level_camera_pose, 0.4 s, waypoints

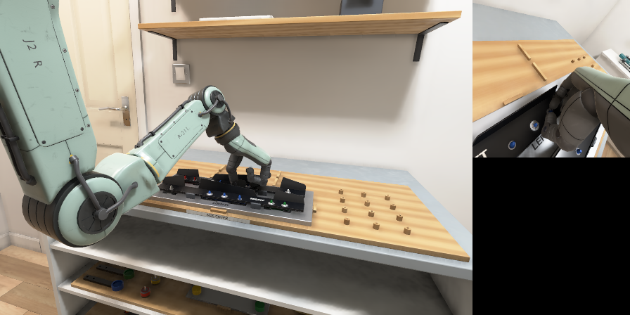R 41 280 686, -4 100 8, 98 2 18, 1, tips 22 40 128, 24 69 130, 8 52 84, -13 49 75. Base. Camera 312, 1 27 96, 100 -3 0
R510570421496600508598502518001t500500500i500500500m500500500r500500500 B500500500

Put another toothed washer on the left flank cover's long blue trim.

R510570421496600508598502518007t500494500i499505500r500500501
